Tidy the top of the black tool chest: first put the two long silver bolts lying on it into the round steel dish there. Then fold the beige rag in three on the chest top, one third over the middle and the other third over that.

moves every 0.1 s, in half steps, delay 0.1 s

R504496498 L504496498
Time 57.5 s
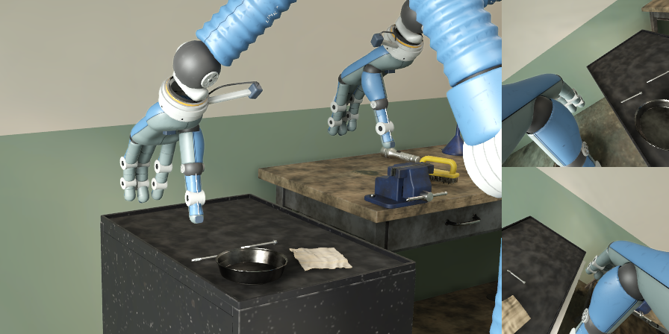C513 R570587729500600500447500585154t526483696i537667699m507668700r478668694e694484713 L468606643500600500553500415153t527517696i537333698m507332700r478331694e562468605

Li499500500m500503500
Li497500500m500531498r500517502
Li493500499m501569477r500566490
R504498500 Li492500499m503584440r502593454
L504496500i493500499m503560434r504577417
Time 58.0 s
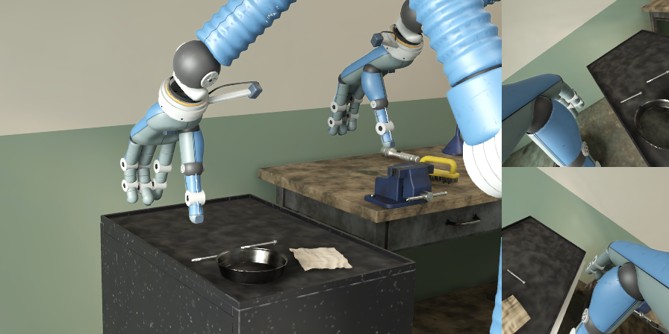C513 R570587729500600500447500585154t526483696i537667699m507668700r478668694e694484713 L468606643500600500553500415130t527517696i532334698m508388685r478381690e563468605

Lm503525454r504534428
hold
Lm500502490r500500489
Lm500500493
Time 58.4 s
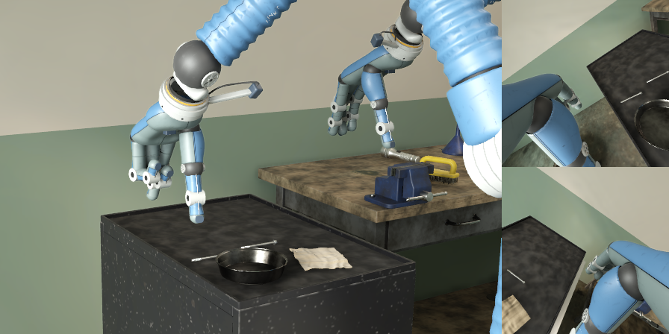C513 R570587729500600500447500585154t526483696i537667699m507668700r478668694e694484713 L468606643500600500553500416110t527518696i527334697m511430627r482435609e563468605

Lt500498501i500508502r500500499
L506502506t500490502i500519503
L510508518500504500500t500489502i500518502
L515522538500506502500t500487501i500513500
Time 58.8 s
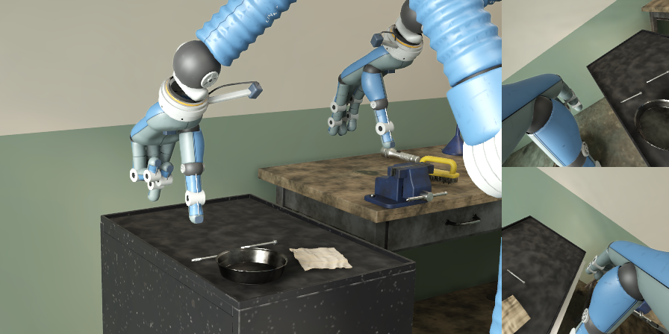C513 R570587729500600500447500585154t526483696i537667699m507668700r478668694e694484713 L468606644500600500553500415096t527511698i527348700m511430620r482436606e562469605

L523536558502510502500t500489500i500510500
L529552581502514502500t500490500i500511500e465534535
L534562595502516502500t500490500i500512500e461542543
L538568605502518502500t500490500i500511500e459548551
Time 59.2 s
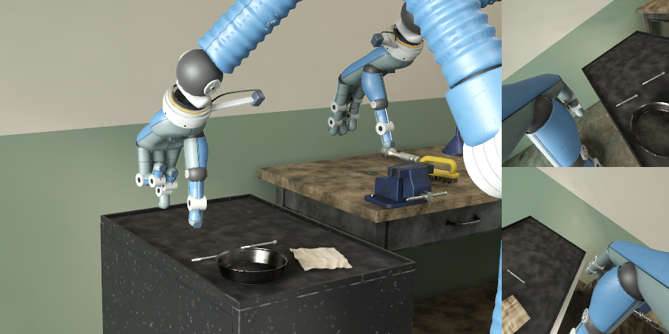C513 R570587730500600500447500585154t526483696i537667699m507668700r478668694e694484713 L471613653500600500549500413074t527497698i527363700m511430620r482436606e559472609

L540570609504518502500t500490500i500511500e459552551
L540570611504518502500t500491500i501511493e457554551
L540570611506518502500t500491499i502512486e457558553
L540570611506518502500t499491500i503512480
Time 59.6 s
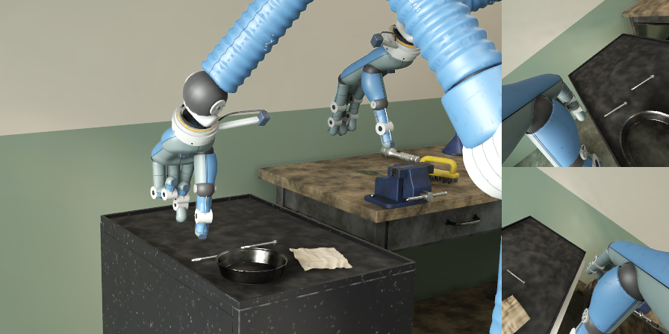C513 R570587730500600500447500585154t526483696i537667699m507668700r478668694e694484713 L475623668500600500541500409056t527486698i527377698m511430620r482436606e556477615

L538570611506518502500t500490498i503510486
L536566603504516502500t501490492i502510493
L534558595504516502500t502489485i501509499
L529546577504512502500t502489480
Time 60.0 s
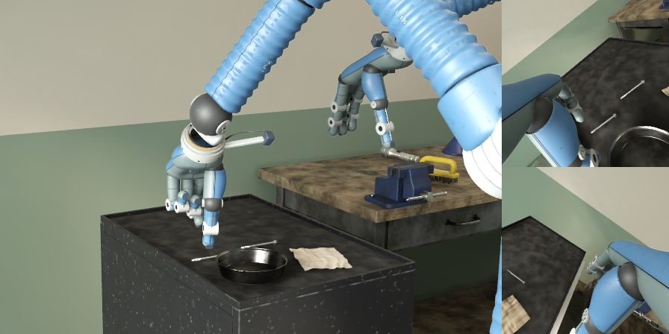C513 R570587730500600500447500585154t526483696i537667699m507668700r478668694e694484713 L481636687500600501531501405033t528471693i531394678m511430620r482436606e550487625

L523532556506510502500t501488486i501505500
L513518534t501490493i501505500
Lt500492498
Lt500494500
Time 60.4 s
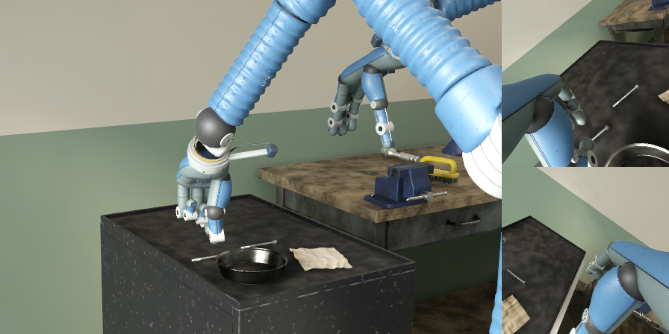C513 R570587730500600500447500585154t526483696i537667699m507668700r478668694e694484713 L484642696499600502526502403015t530457676i532401679m511430620r482436606e548491628

Lt500494500
L504496500t500498499i500501499
Lt501495498i501505498m500500497r500499497
Lt500497500i499500500m500499500r500499500
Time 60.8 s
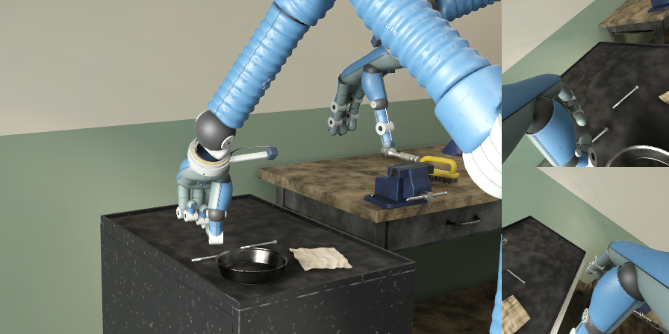C513 R570587729500600500447500585154t526483696i537667699m507668700r478668694e694484713 L484642697499600504526504403009t529451675i532402678m511430620r482436606e548491628

Lt500497500i500503499m500500499r500500499
L506494498t499499501i499498501m500500502r500501502
L506492498m500500501
L506492498r500500501e502512516
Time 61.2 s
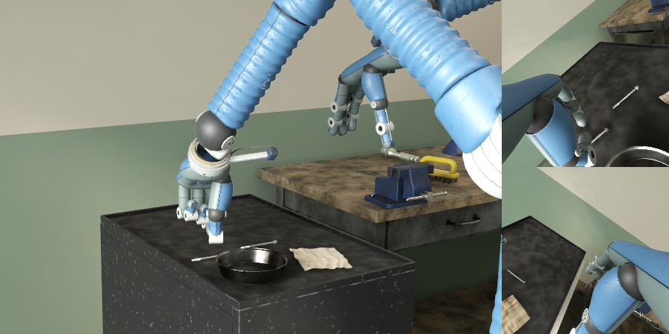C513 R570587730500600500447500585154t526483696i537667699m507668700r478668694e694484713 L484642697499600504526504403005t529448676i532404678m511430619r482436606e548491628

Li500499500
hold
hold
hold
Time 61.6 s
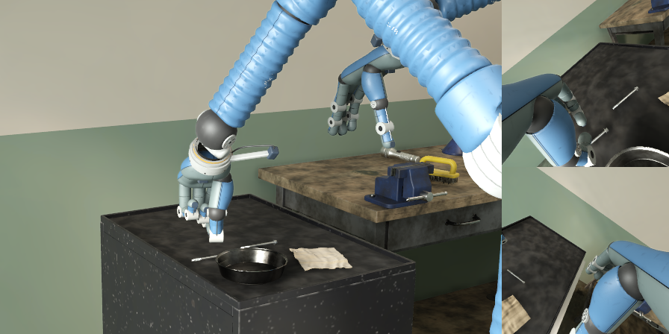C513 R570587730500600500447500585154t526483696i537667699m507668700r478668694e694484713 L485641697499600504526504403006t529448676i532402678m511430620r482435606e549491629

L504506498
L504518498
L504538498
L502552498
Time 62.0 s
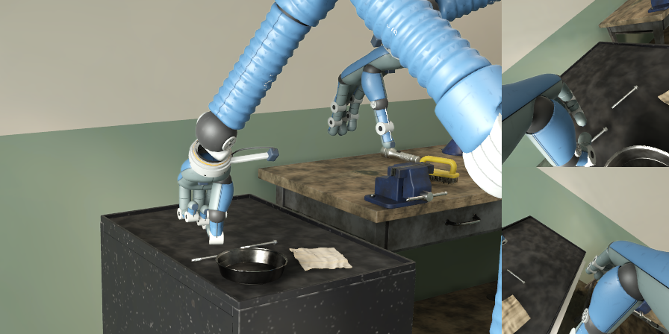C513 R570587729500600500447500585154t526483696i537667699m507668700r478668694e694484713 L485643696499600504526504403006t529448676i532402678m511430620r482435606e548492629

L502554498
L502548498
L502534498
L504524498
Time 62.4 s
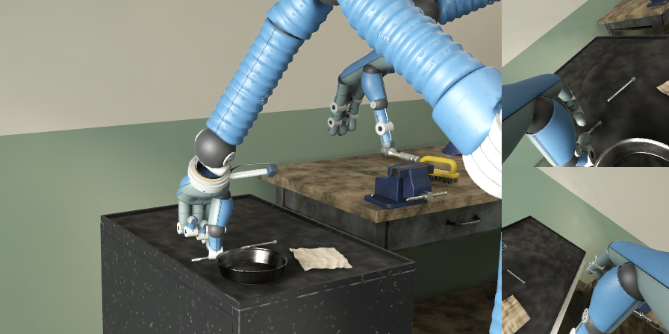C513 R570587730500600500447500585154t526483696i537667699m507668700r478668694e694484713 L484652697499600503526503403006t529448676i532402678m511430620r482435606e544498631

hold
R504496498
hold
Lt501500500
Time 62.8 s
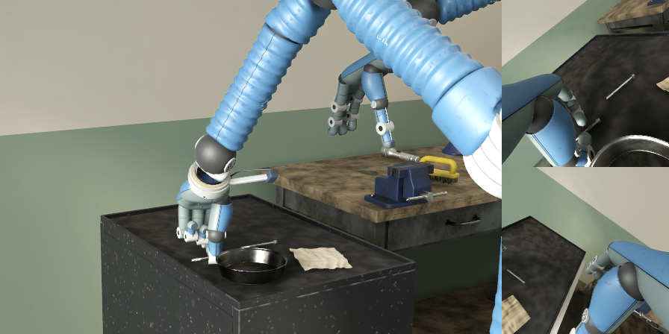C513 R570587729500600500447500585154t526483696i537667699m507668700r478668694e694484713 L484653697499600504526504403005t529448676i532403678m511430620r482435606e543499631

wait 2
Lt500495500i500504501
hold
Li500504501
Lt500497500i500504500
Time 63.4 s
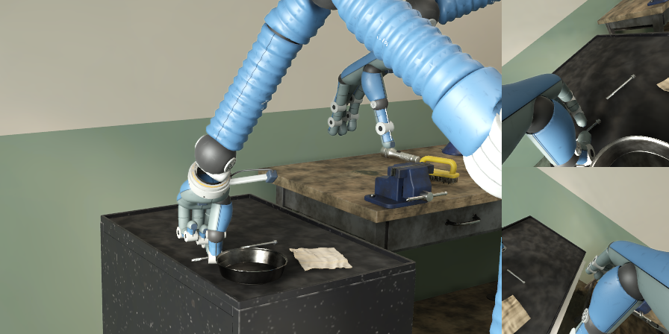C513 R570587730500600500447500585154t526483696i537667699m507668700r478668694e694484713 L484653697499600504526504404000t529443676i532406678m511430620r482435606e543499631

Li500504500
Lt500497500i500504500
Lt500497500i500504501
Lt500497500i500504501
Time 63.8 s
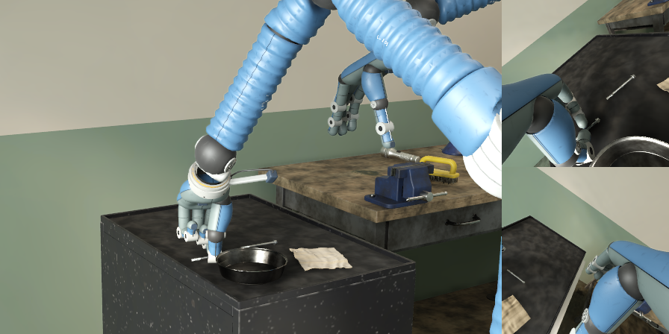C513 R570587729500600500447500585154t526483696i537667699m507668700r478668694e694484713 L484653697499600504526504404000t529441676i533410678m511430620r482435606e543499631

Lt500496500i500504501
Lt500496500i500504500
Lt500501500i500499500
Lt500500499i500501499m500500499r500500499
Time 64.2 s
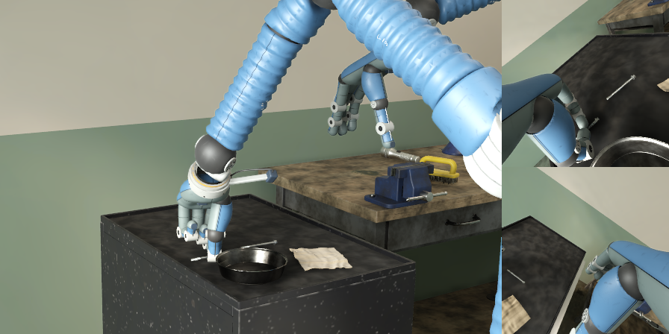C513 R570587729500600500447500585154t526483696i537667699m507668700r478668694e694484713 L484653697499600504526504404000t529437676i533413679m511430620r482435606e543499631

Lt500498499i500503499m500501495r500500495
Lt500498499
Lm500501495r500500495
Lt500497499m500500495r500500495
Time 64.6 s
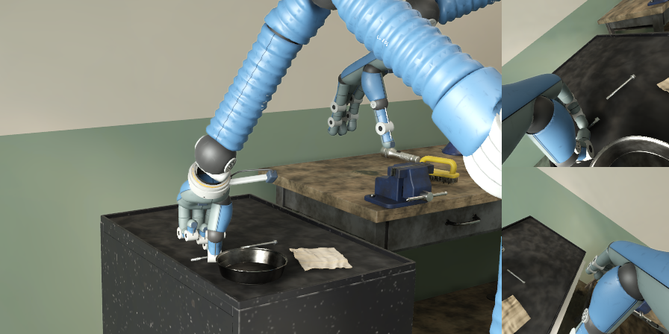C513 R570587729500600500447500585154t526483696i537667699m507668700r478668694e694484713 L484653697499600504526504404000t530438676i533414678m511431615r482435602e543499631

Lm500500495
Lm500500495r500499496
Lm500500495r500499496
hold
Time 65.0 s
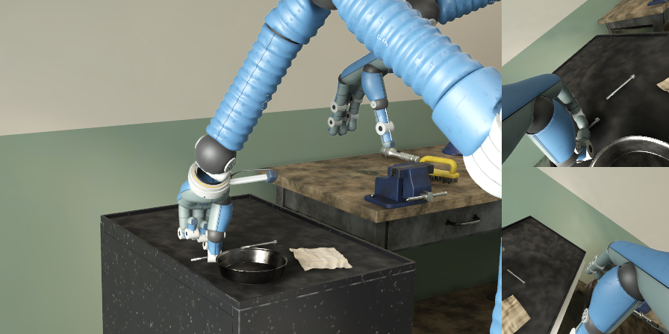C513 R570587729500600500447500585154t526483696i537667699m507668700r478668694e694484713 L484653697499600504526504404000t530438676i533414678m511431609r482435596e543499631

L504498496m500499497r500498497
L504492496
L504484496m500498498
L506474496
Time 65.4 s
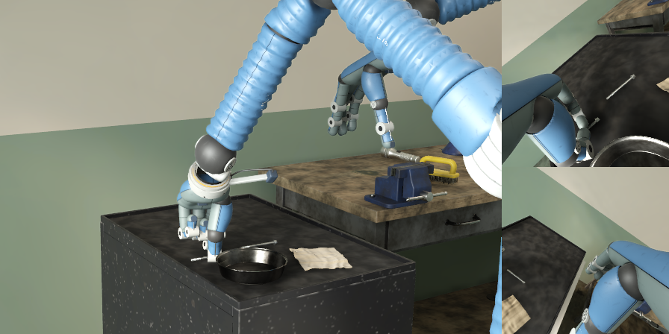C513 R570587729500600500447500585154t526483696i537667699m507668700r478668694e694484713 L484653697499600504526504403000t529438676i533414678m511430605r482432593e543499631

L506458498
L506442498
L506428496i500502499e526472494
L510422488
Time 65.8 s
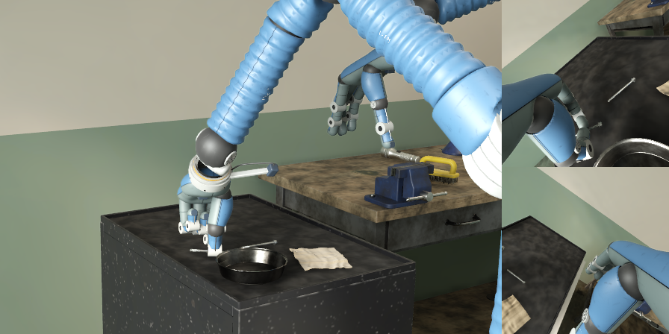C513 R570587729500600500447500585154t526483696i537667699m507668700r478668694e694484713 L485649696499600504526504403000t529437676i533414678m511428604r482432593e545495629

L514426482
L516440480
L514460484
L510478490
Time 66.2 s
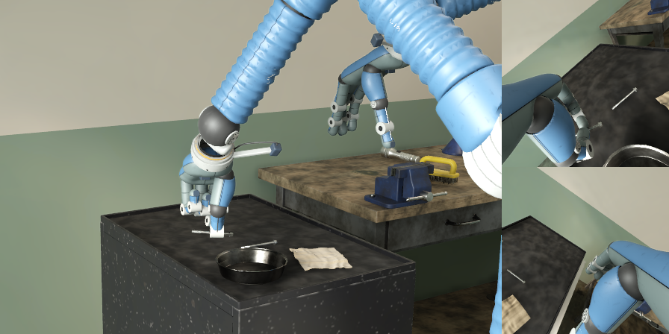C513 R570587729500600500447500585154t526483696i537667699m507668700r478668694e694484713 L486637694498600504526504403000t529437676i534414678m511428604r482432593e551487625

hold
hold
hold
hold
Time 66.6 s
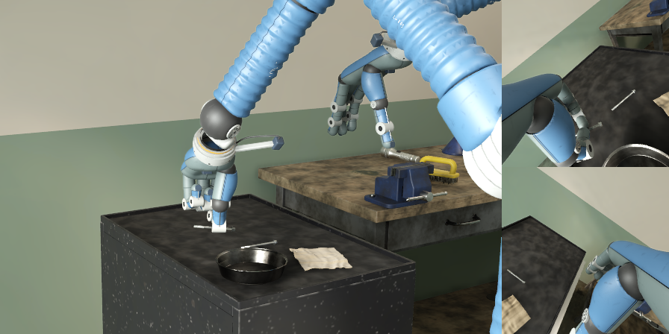C513 R570587730500600500447500585154t526483696i537667699m507668700r478668694e694484713 L487636693499600504526504403000t529437676i534414678m511428604r482432593e552486625

L512494486502500500500
L523494470504500502500
L543496445510500502500e491484468
L561496421516500504500e493478460
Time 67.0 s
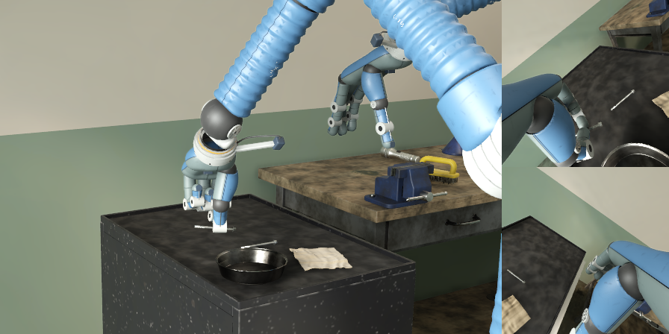C513 R570587730500600500447500585154t526483696i537667699m507668700r478668694e694484713 L488635691498600505526505404000t529437676i534414678m511428604r482432593e552484622

L578498399520500504500e497476460
L586502389522500504500
L578522401518500502500
L559548425512502500500
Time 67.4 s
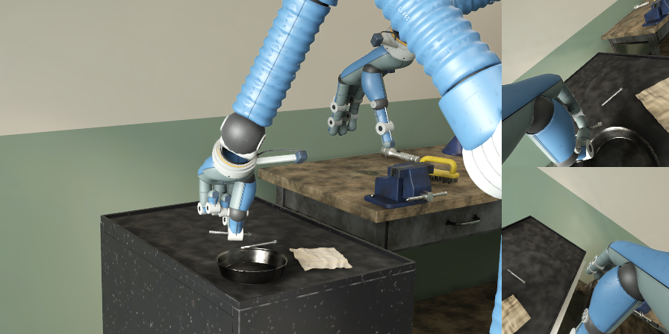C513 R570587729500600500447500585154t526483696i537667699m507668700r478668694e694484713 L499635677494599516526517405000t529437676i534414678m511428604r482432593e553479616

L537564457506502498500
L518570480e461562549
L508558494e479560560
L506544498e493552562
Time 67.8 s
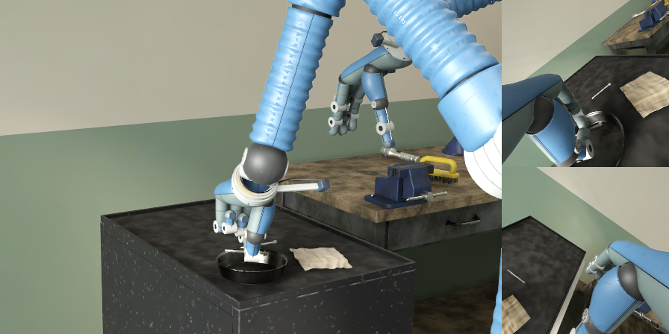C513 R569587730500600500447500585154t526483696i537667699m507668700r478668694e694484713 L504644670494598521525522406000t529437676i534414678m511428604r482432593e547487621

L506524498
L506510498498500500500
hold
hold
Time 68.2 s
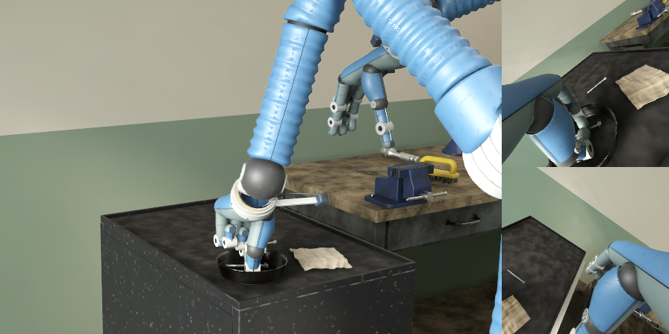C513 R570587729500600500447500585154t526483696i537667699m507668700r478668694e694484713 L505649670495598521525521406000t529437676i534414678m511428604r482432593e547490625

hold
hold
hold
L504498498500500502500
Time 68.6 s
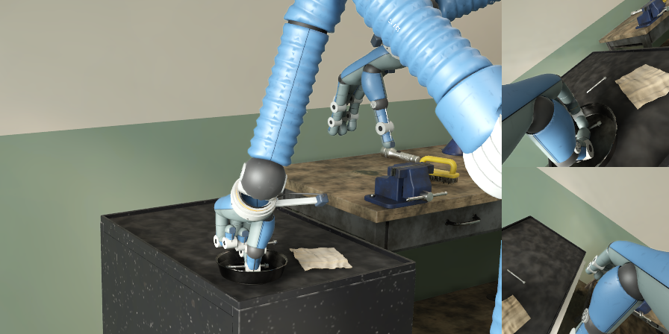C513 R570587729500600500447500585154t526483696i537667699m507668700r478668694e694484713 L505649670495598520525521405000t529437676i534414678m511428604r482432593e547490626

Lt500499500i500501500
Lt500501500i500499500
L502496500t500502500i500498500
Lt500504500i500496500
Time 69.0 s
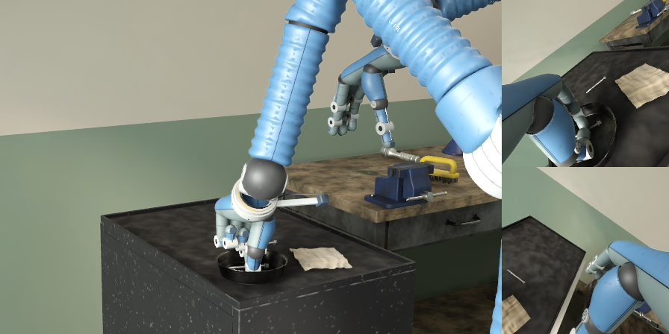C513 R570587729500600500447500585154t526483696i537667699m507668700r478668694e694484713 L505649670495598520525521405000t529438676i533414678m511428604r482432593e547490626

Lt500505500i499493500m500500503r500501504
Lt500505500r500502508
Lm500502512r500502510
Lr500502508
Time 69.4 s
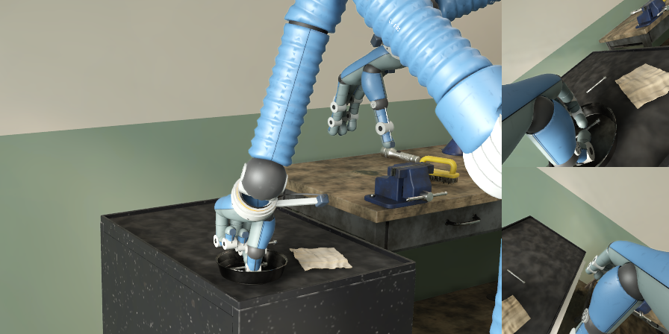C513 R570587729500600500447500585154t526483696i537667699m507668700r478668694e694484713 L505649670494598520525521405000t529443676i533407678m511428607r482434599e548490626

Li500499500m499501508r500501505
L504494498m499500504r500500503
L504484498m500500503
L504470498
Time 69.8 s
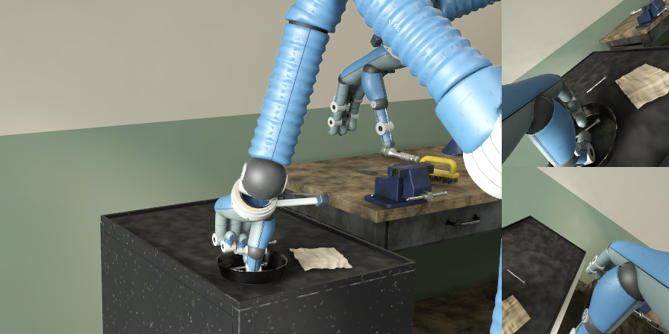C513 R570587729500600500447500585154t526483696i537667699m507668700r478668694e694484713 L505649670494598520525521405000t529444676i533405678m510431618r482435606e548490626

L504444500
L504424506
L509418532496496498500
L515430564494490498500
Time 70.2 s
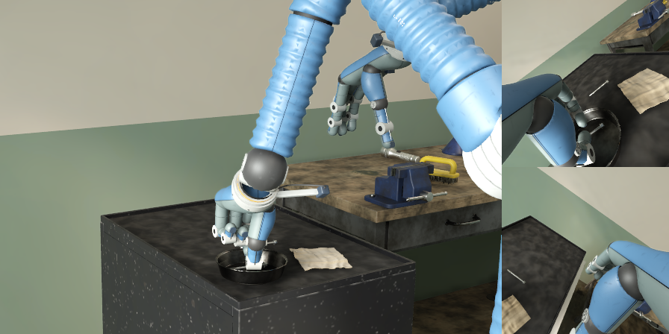C513 R570587729500600500447500585154t526483696i537667699m507668700r478668694e694484713 L505641671494598520525521406000t529444676i533405678m511431619r482435606e554483622

L520454600490486498500
L524476622488482498500e581500559
L526490634488480498500e573512565
L528498637488478496500
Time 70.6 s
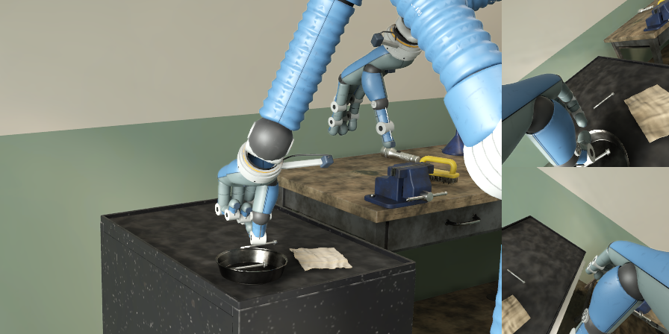C513 R570587730500600500447500585154t526483696i537667699m507668700r478668694e694484713 L507635685495599514533515407000t529444676i533405678m511431619r482435606e567479628

L530502635490480496500
L530508633490480496500
L526518620492482498500
L522528604494484498500e513550560
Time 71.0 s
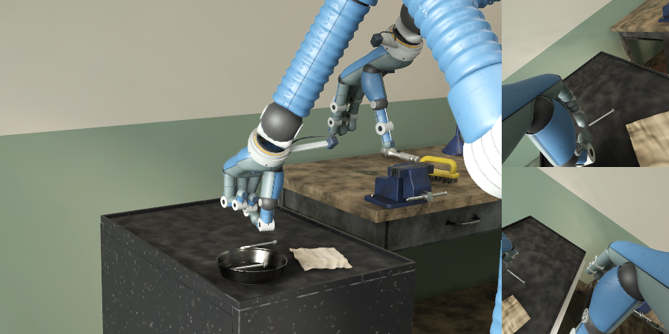C513 R570587729500600500447500585154t526483696i537667699m507668700r478668694e693484713 L511636705498600506543506410000t529444676i533405678m511431619r482435606e574482636

L519530580498488500500e505550554
L513526556500492500500e501544544
L509514530e501532532
Le500524524
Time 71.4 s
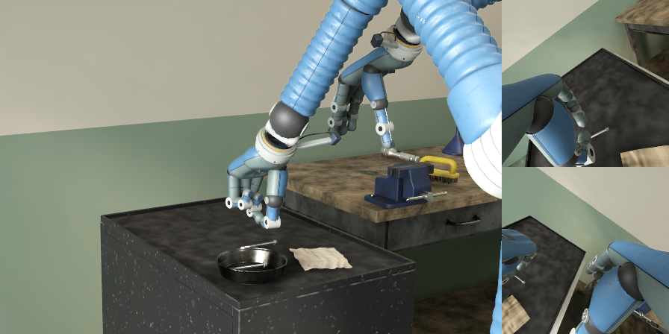C513 R570587730500600500447500585154t526483696i537667699m507668700r478668694e694484713 L513641718499600502550502413000t529444676i533405678m511431619r482435606e575488641

L504500502
hold
hold
hold
